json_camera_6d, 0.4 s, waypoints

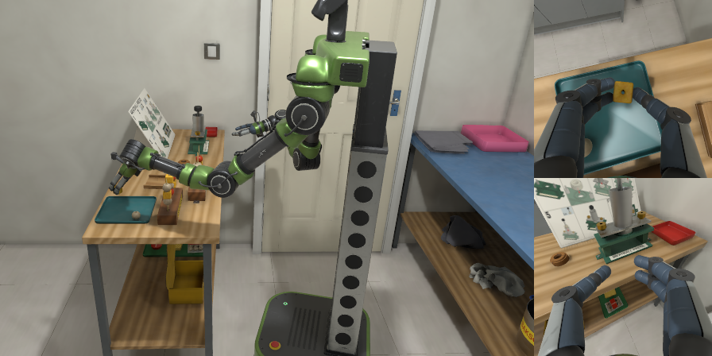R -149 -228 2324, -90 14 42, 34 -39 86, 32, tips 0 -26 146, 12 24 147, -12 24 147. L -575 36 1800, -56 68 47, 26 -39 88, 23, tips 0 20 145, 12 -19 147, -12 -20 147. Base. Camera 904, 4 -91 -42
{"right": {"position": [-0.149, -0.228, 2.324], "rotation": [-0.286, -0.910, -0.300, 0.339, -0.389, 0.857], "gripper": 0.032, "thumb": [0.000, -0.026, 0.146], "index": [0.012, 0.024, 0.147], "middle": [-0.012, 0.024, 0.147]}, "left": {"position": [-0.575, 0.036, 1.800], "rotation": [-0.786, -0.616, -0.045, 0.259, -0.394, 0.882], "gripper": 0.023, "thumb": [0.000, 0.020, 0.145], "index": [0.012, -0.019, 0.147], "middle": [-0.012, -0.020, 0.147]}, "base": [0.000, 0.000, 0.000]}

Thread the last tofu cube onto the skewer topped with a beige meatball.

{"right": {"position": [-0.149, -0.228, 2.324], "rotation": [-0.287, -0.910, -0.299, 0.339, -0.389, 0.857], "gripper": 0.032, "thumb": [0.000, -0.026, 0.146], "index": [0.012, 0.024, 0.147], "middle": [-0.012, 0.024, 0.147]}, "left": {"position": [-0.493, -0.034, 1.844], "rotation": [-0.807, -0.574, -0.137, 0.135, -0.406, 0.904], "gripper": 0.008, "thumb": [0.000, 0.018, 0.145], "index": [0.012, -0.017, 0.146], "middle": [-0.012, -0.018, 0.146]}, "base": [0.000, 0.000, 0.000]}
